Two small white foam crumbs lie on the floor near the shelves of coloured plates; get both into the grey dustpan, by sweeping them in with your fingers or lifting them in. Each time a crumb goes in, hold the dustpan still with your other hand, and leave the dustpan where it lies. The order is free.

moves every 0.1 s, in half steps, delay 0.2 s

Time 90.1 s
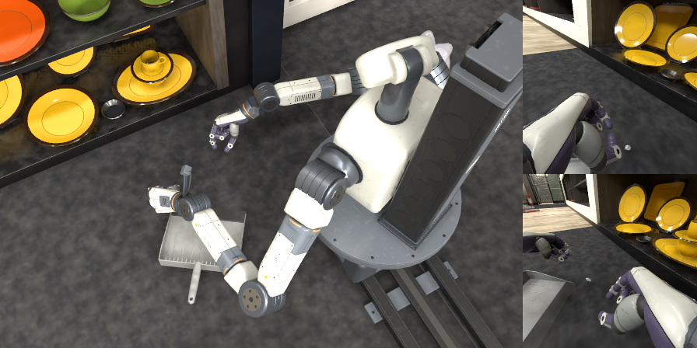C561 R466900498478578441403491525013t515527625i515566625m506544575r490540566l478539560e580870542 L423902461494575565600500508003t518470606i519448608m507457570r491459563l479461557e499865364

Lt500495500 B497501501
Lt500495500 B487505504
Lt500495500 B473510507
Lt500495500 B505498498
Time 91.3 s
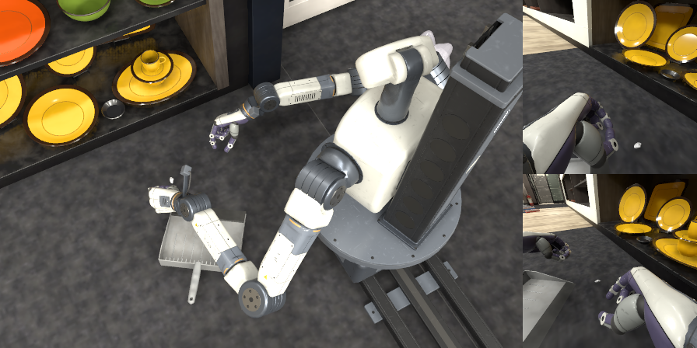C561 R466900498478578441403491525013t515527625i515566625m506544575r490540566l478539560e580870542 L423902461494575565600500508000t518461607i519449608m507457573r490460565l479461559e499865364

hold
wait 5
L504500507500498500500i500500499
L508502515500496500500t500504501i499494500m500500501r500500501
L512506522502492500500t499510501i498486500m499500502r500500502l500500501
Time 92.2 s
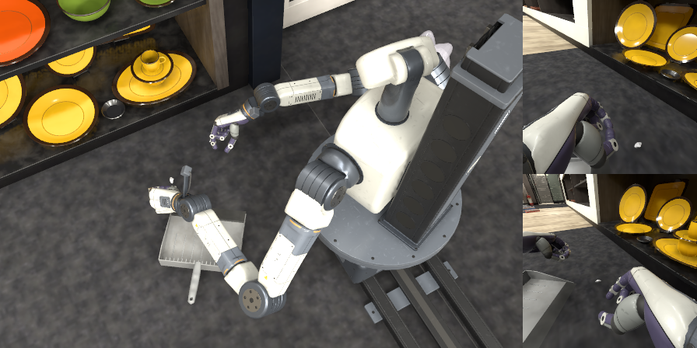C561 R466900497478578441403491525013t515527625i515566625m506544575r490540566l478539560e580870542 L423902461494575565600500508000t517461607i519449608m507457572r490460564l479461558e499865364

L512510524502490500500t500511499i498483500l500500502
L512518524502488500500t500511500m500500502
L509524518500488500500
L507528513500490500500t500504500
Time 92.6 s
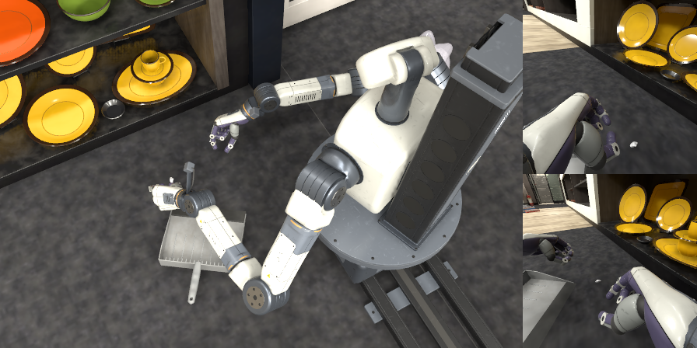C561 R466900497478578441403491525013t515527625i515566625m506544575r490540566l478539560e580870542 L425903464492575566599500513007t517469607i518437608m506457573r490460565l479461559e502870368

L504526507500492502500
L503524503502492501500
L500520500
L500512500500496500500
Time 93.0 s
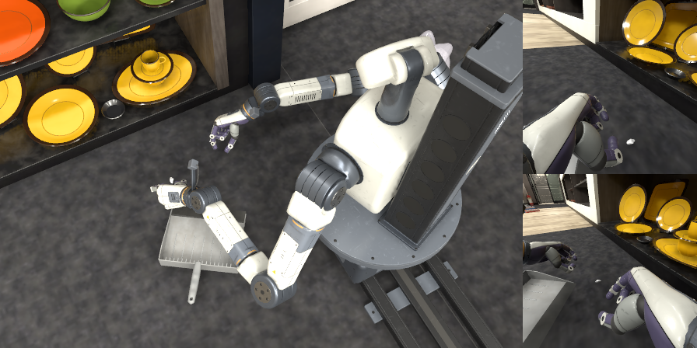C561 R466900497478578441403491525013t515527625i515566625m506544575r490540566l478539560e580870542 L426908467487575565598500520017t517475606i517431608m507457574r490460566l478461560e508876374

hold
hold
hold
L497520519495500497500
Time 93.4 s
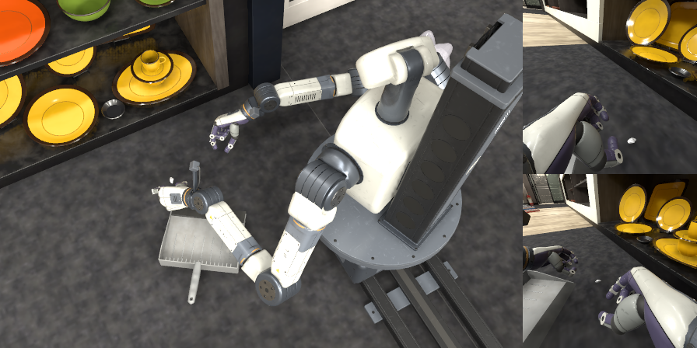C561 R466900497478578441403491525013t515527625i515566625m506544575r490540566l478539560e580870542 L426911467485574565597500523017t517476606i517431608m507457574r490460566l478461560e510878376

L491540539489500497500
L486562559483500496500e472520573
L485568565478500495500
L486566559480500495500
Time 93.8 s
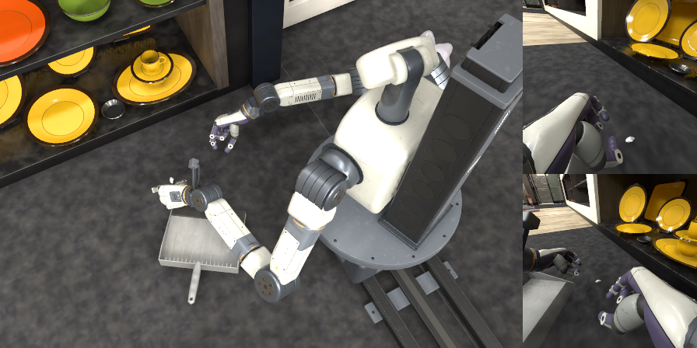C561 R466900497478578441403491525013t515527625i515566625m506544575r490540566l478539560e580870542 L425914470486577563597500523017t517476606i517431608m507457574r490460566l478461560e509879381

L491556546485500498500
L495544528
L498534519
L498526509
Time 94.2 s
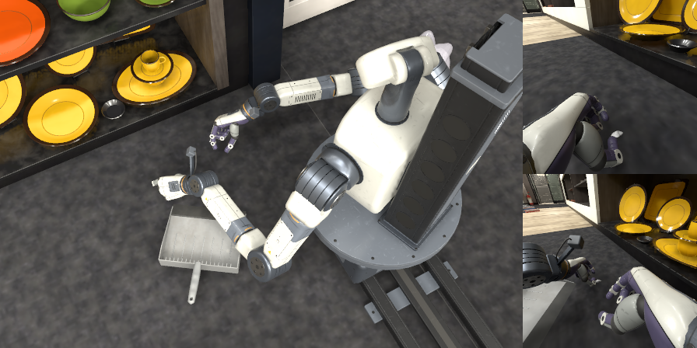C561 R466900497478578441403491525013t515527625i515566625m506544575r490540566l478539560e580870542 L423927481488584553597500523017t517476606i517431608m507457574r490460566l478461560e504882396

L499520506
hold
hold
L500504500
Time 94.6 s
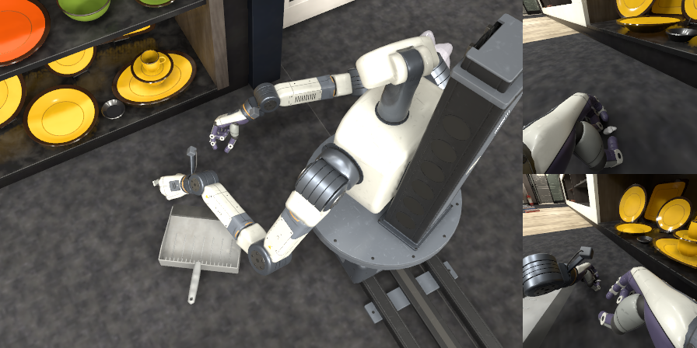C561 R466900497478578441403491525013t515527625i515566625m506544575r490540566l478539560e580870542 L422933484488585552597500523017t517476606i517431608m507457574r490460566l478461560e505884400

hold
hold
Lt500495500i500505500
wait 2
Li501505500
hold
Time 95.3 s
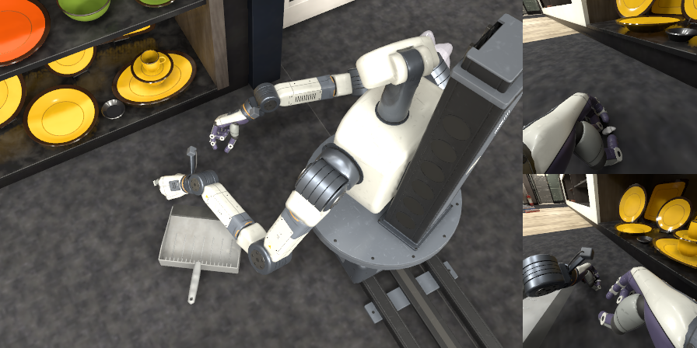C561 R466900497478578441403491525013t515527625i515566625m506544575r490540566l478539560e580870542 L422933484488585552597500523012t518472606i517435608m507457574r490460566l478461560e505884400

Lt500502500i501505500
Lt499503500i500505500
Li500505500
Li500505500
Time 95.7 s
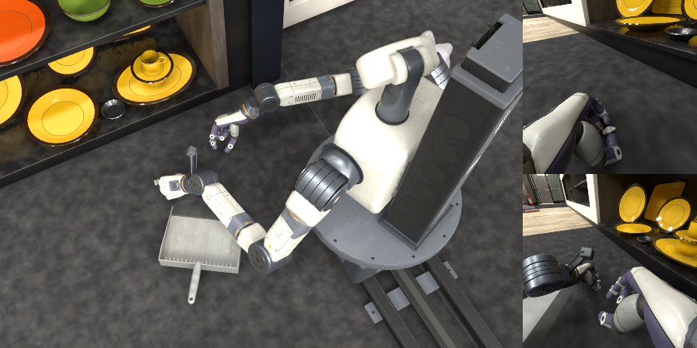C561 R466900497478578441403491525013t515527625i515566625m506544575r490540566l478539560e580870542 L422933484488585552597500523008t518472606i518439608m507457574r490460566l478461560e505884400

Li501505500
Lt500501501i501505500
Li501505500
Lt500499500i500501499
